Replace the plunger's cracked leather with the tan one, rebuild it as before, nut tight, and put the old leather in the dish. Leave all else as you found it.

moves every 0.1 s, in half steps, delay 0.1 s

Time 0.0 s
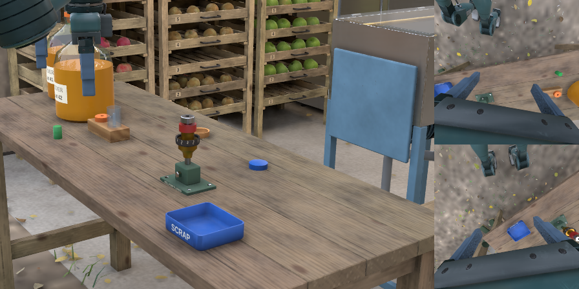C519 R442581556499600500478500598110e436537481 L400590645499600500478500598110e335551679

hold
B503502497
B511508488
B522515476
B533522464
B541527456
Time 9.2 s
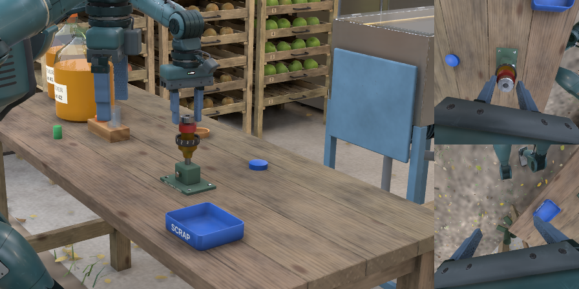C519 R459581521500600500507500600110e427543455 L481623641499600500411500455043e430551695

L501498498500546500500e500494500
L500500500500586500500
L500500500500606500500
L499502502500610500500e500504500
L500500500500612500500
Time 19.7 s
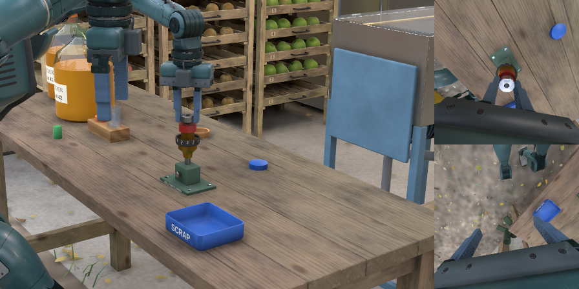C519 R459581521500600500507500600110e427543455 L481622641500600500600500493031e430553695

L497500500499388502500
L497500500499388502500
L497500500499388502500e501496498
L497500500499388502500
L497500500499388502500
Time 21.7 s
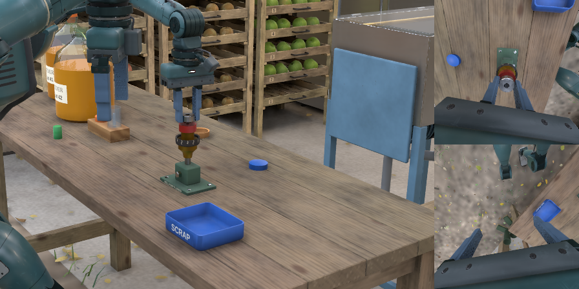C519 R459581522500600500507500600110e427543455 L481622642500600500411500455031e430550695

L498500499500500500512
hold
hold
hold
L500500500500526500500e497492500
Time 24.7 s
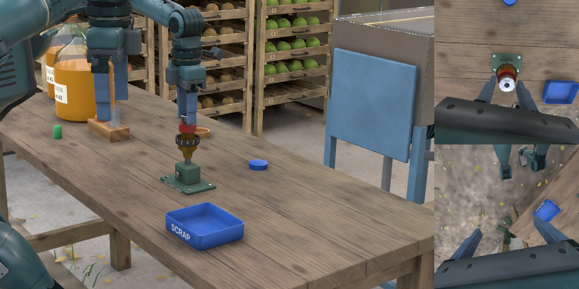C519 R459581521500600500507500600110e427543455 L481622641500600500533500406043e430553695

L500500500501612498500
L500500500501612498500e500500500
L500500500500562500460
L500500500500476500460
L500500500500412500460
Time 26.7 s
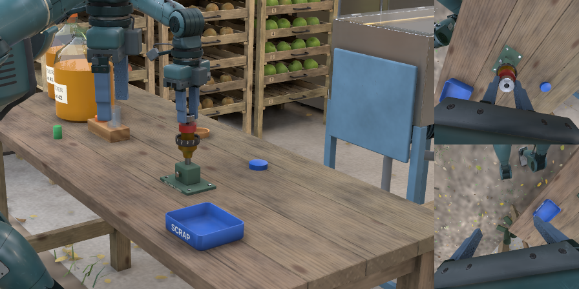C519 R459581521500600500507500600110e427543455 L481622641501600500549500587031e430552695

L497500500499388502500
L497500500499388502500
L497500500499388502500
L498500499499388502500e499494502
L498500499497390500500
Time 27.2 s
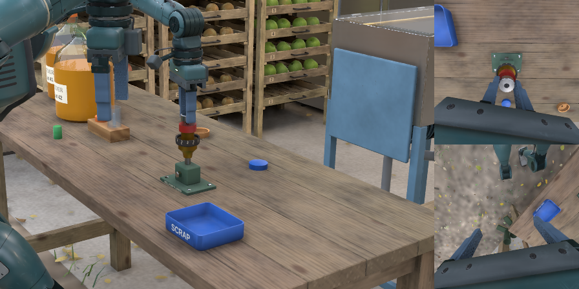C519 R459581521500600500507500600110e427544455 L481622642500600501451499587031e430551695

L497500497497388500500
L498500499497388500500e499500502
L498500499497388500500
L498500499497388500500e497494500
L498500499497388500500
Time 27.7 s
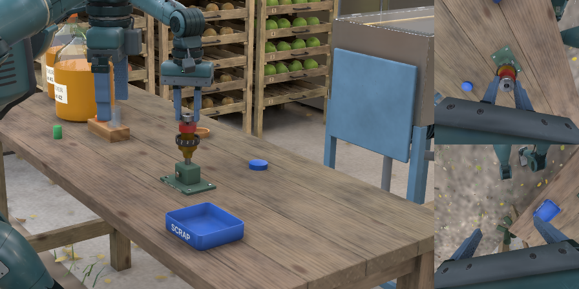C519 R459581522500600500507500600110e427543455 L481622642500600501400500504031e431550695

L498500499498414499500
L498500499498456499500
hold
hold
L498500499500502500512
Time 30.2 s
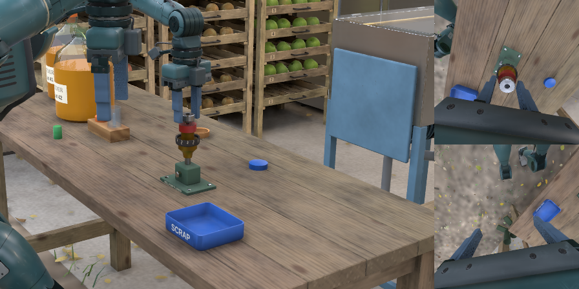C519 R459581522500600500507500600110e427543455 L481622641500600500575500566043e430552695

L500500500501610498500e499498502
L500500500500612500500
L500500500500612500500
L500502500501612498500
L500500500501612498500e501500498
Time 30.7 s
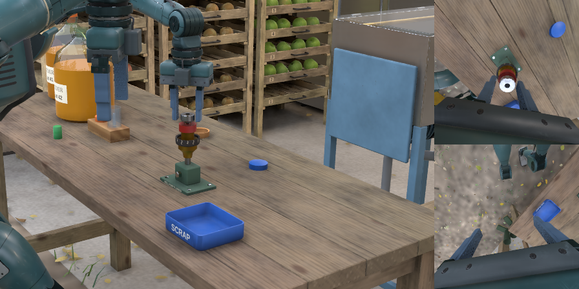C519 R459581521500600500507500600110e427543455 L481622641500600500595500470043e430552695

L500500500500612500500
L500498500500610500500
L500500500501612498500e500500500
L500500500501612498500
L500500500500612500500
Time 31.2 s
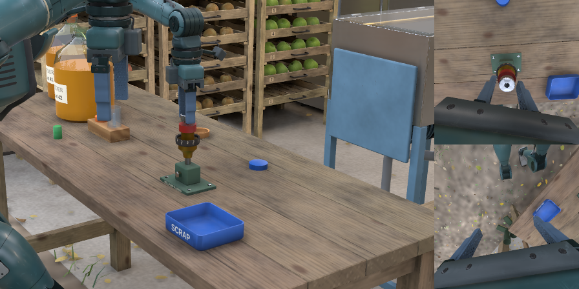C519 R459581522500600500507500600110e427543455 L481622641500600500524500403043e430553696

L500500500500610500500e500500500
L500500500500596500460
L500500500500522500460
L500500500500438500461
L498500499500396500500e500498500
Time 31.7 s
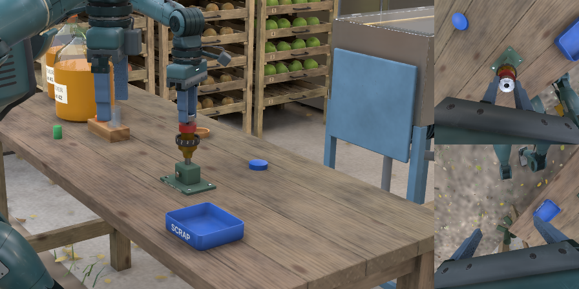C519 R459581522500600500507500600110e427543455 L481622642500600500466500406031e430553696

L498500499500388500500
L498498499499388502500e501496498
L498498499499388502500
L498498499499388502500e497492500
L498498499499388502500
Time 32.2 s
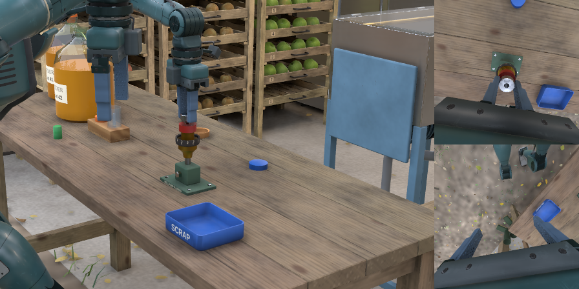C519 R459581522500600500507500600110e427543455 L481621641500600500562500422030e430553695

L498498499497388500500
L498498499497388500500
L498496499497388500500e497492500
L498496499497388500500
L498496499497388500500
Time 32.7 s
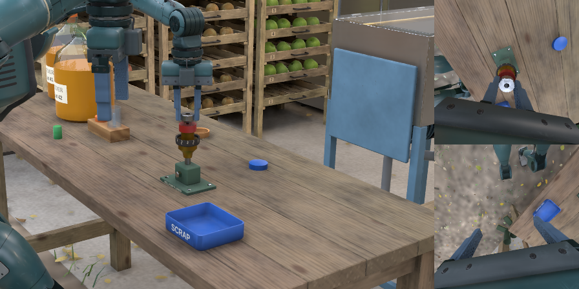C519 R459581521500600500507500600110e427544455 L481621641500600500599500513030e430552695

L498496499498388499500
L498496499498388499500e500498500
L498496499497388500500
L498496499498390499500e496492502
L498494499498388499500
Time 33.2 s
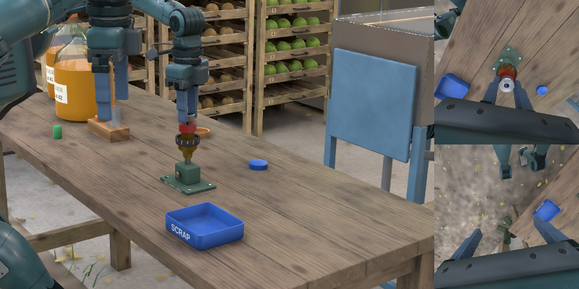C519 R459581522500600500507500600110e427543455 L481621642500600501540500591030e430551695

L498494499497388500500
L498494499497388500500e496494502
L498494499497388500500
L498494499497388500500
L498494499497388500500
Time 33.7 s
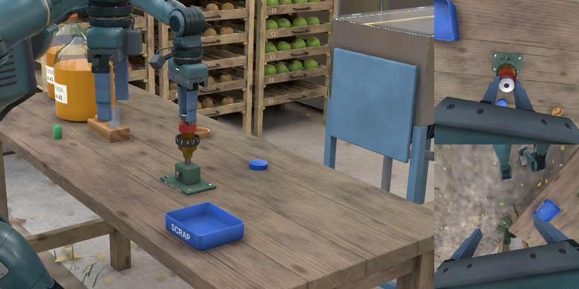C519 R459581522500600500507500600110e427543455 L481621642500600501443499582030e430550695

L498494499498388499500e497494500
L498492499498388499500
L498492499498388499500
L498492499498388499500e496494502
L498494499498396499500e497492500
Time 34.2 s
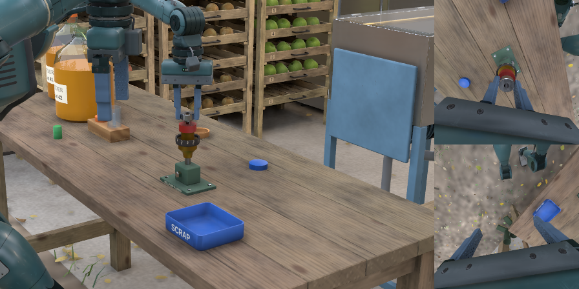C519 R459581522500600500507500600110e427543455 L481621641500600501400500493030e430550695

L500500500500434500500
L500500500500474500500
hold
hold
L501480498
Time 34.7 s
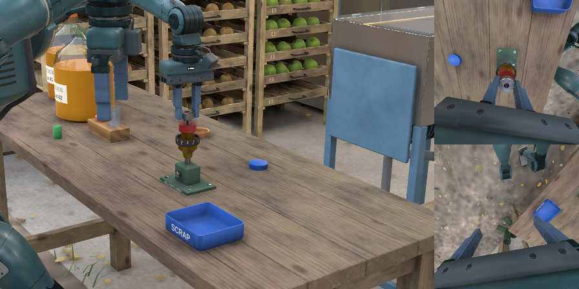C519 R459581522500600500507500600110e427543455 L481620641500600500411500455030e430549695

L507464492500502500500
L521468479500506500500
L536486462500512500500
L551508444500518500500
L562524432500520500500
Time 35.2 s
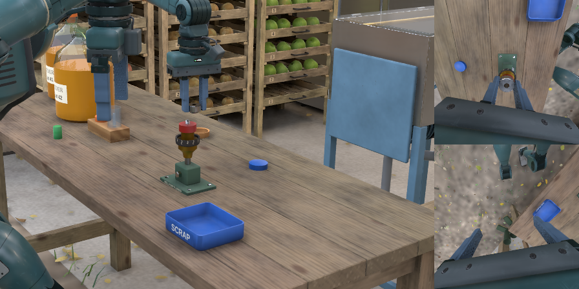C519 R459581521500600500507500600110e427543455 L486615636500600500408500460030e434546691

L566540430500522500500e576496425
L563552433498524499500e570510426
L556568442498526499500
L545584454498526499500
L531596471501524498500
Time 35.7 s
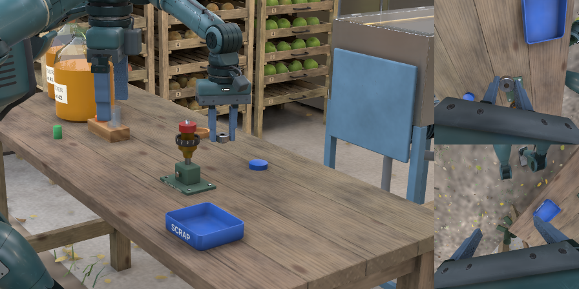C519 R459581521500600500507500600110e427543455 L502629618499600500402499481030e453548673

L517602483501522498500
L508600494500520497500e520546475
L503592500498518499500
L500570503
L499550502500504500500
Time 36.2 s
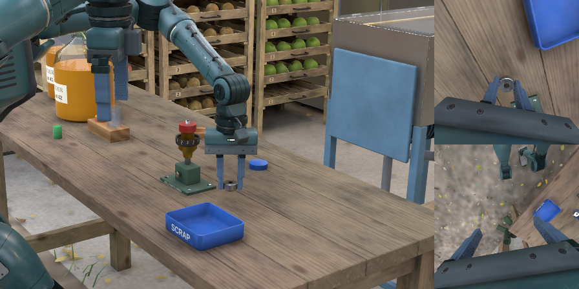C519 R459581521500600500507500600110e427544455 L505656615499600500400499500030e461563663

L502530501
L500518500
L500508500
hold
hold
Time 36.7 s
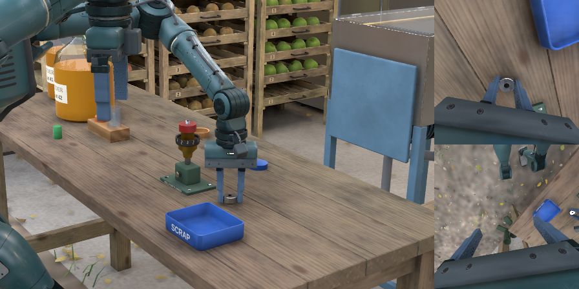C519 R459581521500600500507500600110e427544455 L505660615500600500400500501030e461566662

L500500500
hold
hold
hold
L500500500500500500513
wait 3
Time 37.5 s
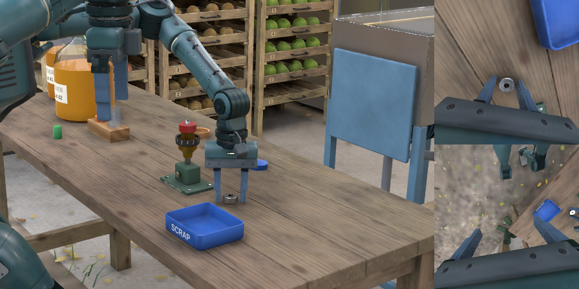C519 R459581521500600500507500600110e427544455 L505660615500600500400500501043e461566662

hold
L498484499
L497462500500500500503
L497434500
L499412502500500500504
L496400505e482448524
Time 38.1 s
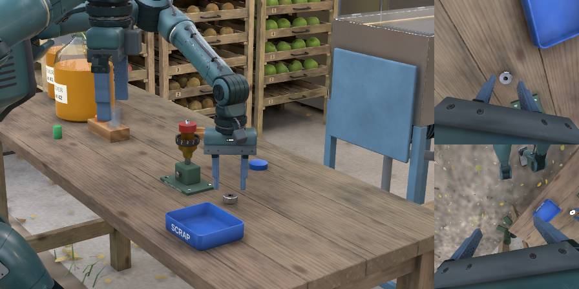C519 R459581522500600500507500600110e427544455 L505650615500600500400500501050e460562664

L488400511500500500503e478444526
L476406524e468450536
L463414539e457458550
L451432553
L442450564
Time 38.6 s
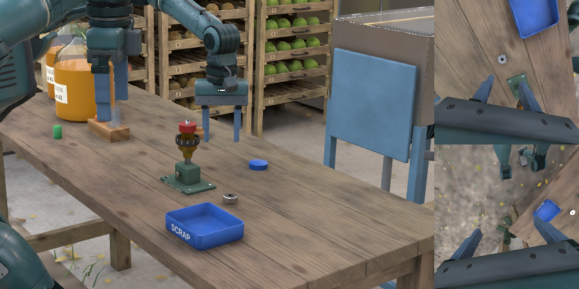C519 R459581521500600500507500600110e427544455 L499625622500600500400500501053e452549674

L435468571
L433478571
L443492559
L458506545
L475526529
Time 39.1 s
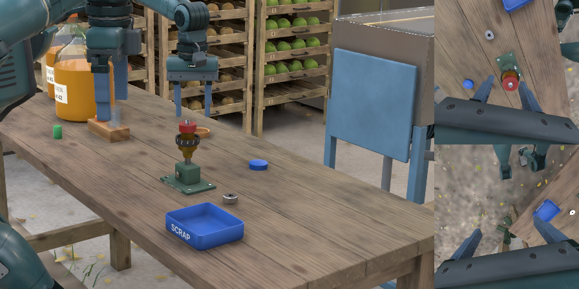C519 R459581522500600500507500600110e427544455 L483618639501600500400501500053e434549692

L487542515e491508508
L495544506e503506500
L500534503
L502520501
hold
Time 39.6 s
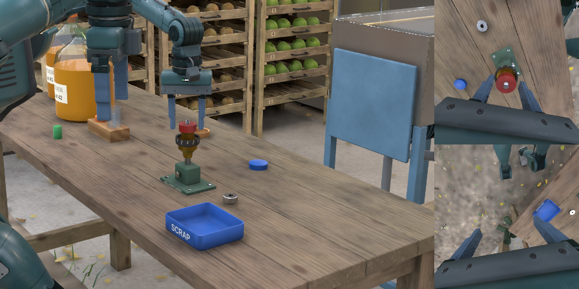C519 R459581521500600500507500600110e427544455 L481627642500600500400500501053e431552695

hold
L500500500500500500460
L500500500500500500460
L500500500500500500460
L498500499500500500460
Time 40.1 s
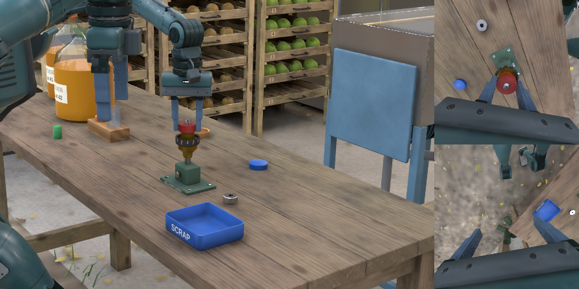C519 R459581522500600500507500600110e427544455 L481628642500600500400500501040e431552695

hold
hold
L498478499
L498456499
L503440497
L511440496
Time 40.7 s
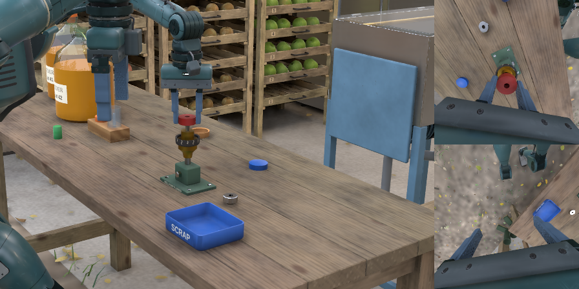C519 R459581522500600500507500600110e427544455 L481622642500600500400500500039e430551695

L530462489
L553488482
L576512476e560484452
L590524472e570492441
L592540471e569506438
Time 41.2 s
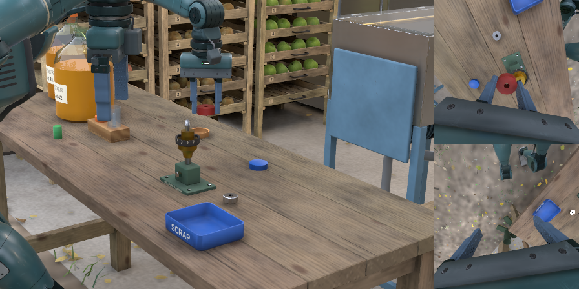C519 R459581522500600500507500600110e427544455 L494617637499600500400499500039e438547689

L586554471e565518437
L574570476
L558584482
L539596489
L524602494
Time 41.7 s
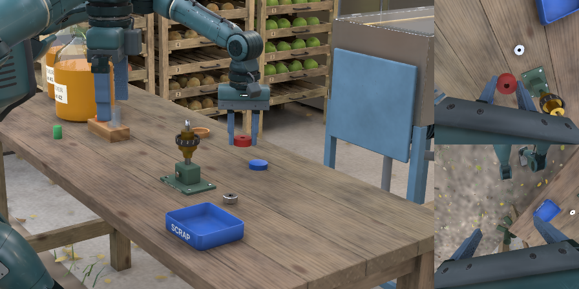C519 R459581521500600500507500600110e427544455 L513635631499600500400499501039e454553673

L511598499
L504590501e514544481
L502568501e507528485
L499548502
L499530502
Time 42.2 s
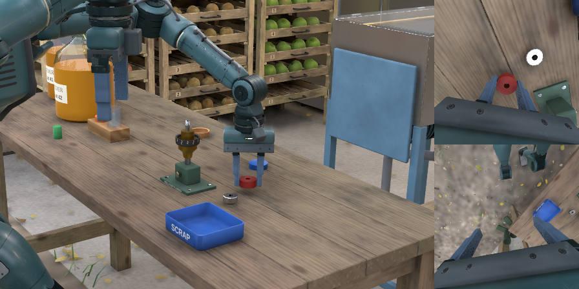C519 R459581521500600500507500600110e427543455 L515658631500600500400500501039e459566666

L500516500
L500506500
L500502500
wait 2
L500502500500500500514
hold
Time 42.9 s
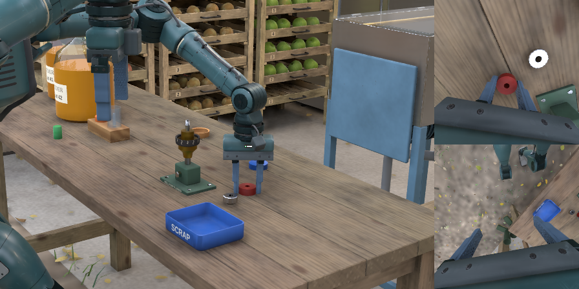C519 R459581521500600500507500600110e427544455 L515661631500600500400500501039e460568665

hold
hold
L497488500
L497466500
L502434501500500500496
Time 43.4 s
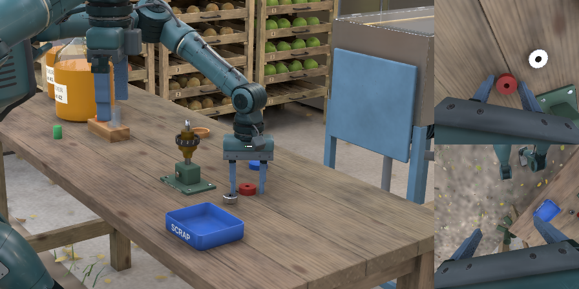C519 R459581521500600500507500600110e427544455 L515660631500600500400500501053e459568666

L500410500
L494396500500500500493e484444521
L486392504e478440526
L468398509e467442535
L449410516
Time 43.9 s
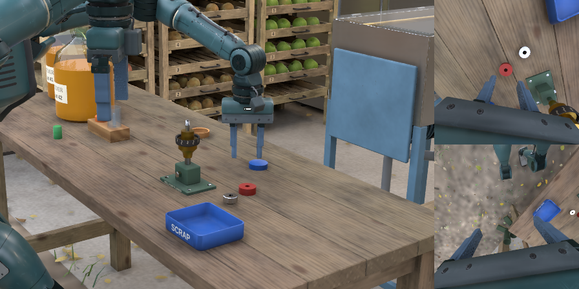C519 R459581521500600500507500600110e427544455 L514637631500600500400500501045e455556671

L428428525
L411448529
L404466531499500502497
L404480531
L418496527e438504547
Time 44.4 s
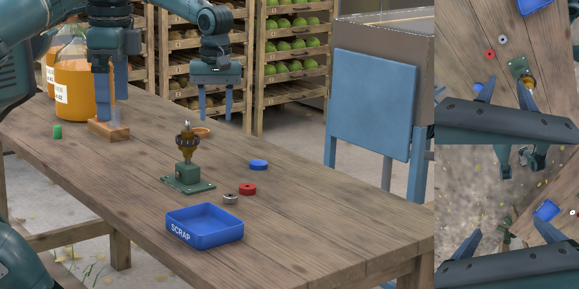C519 R459581521500600500507500600110e427544455 L492618638501600500400501501042e436548691

L442514518502500501500e458506530
L468536509
L486556504
L496558502e506526502
L500544503e507528501
